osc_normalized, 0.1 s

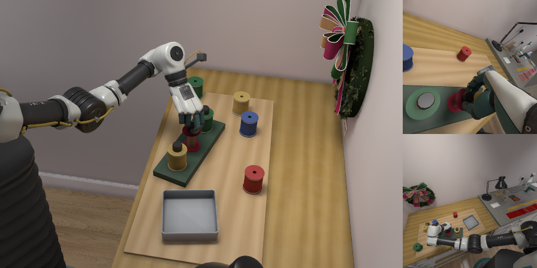R 586 -240 999, 0 0 -100, -23 -97 0, 20, tips 15 30 124, 23 65 125, 5 66 124, -10 41 61, -21 40 55. Base. Camera -198 -976 1945, 55 49 -67, 69 -73 3

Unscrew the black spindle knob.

[-0.004, 0.001, 0.002, 0.002, 0.000, 0.288, 0.88, -0.006, -0.032, 0.020, 0.003, 0.021, 0.012, 0.001, 0.018, 0.007, 0.000, 0.000, -0.007, 0.001, 0.002, -0.007, 0.000, 0.000, 0.000]
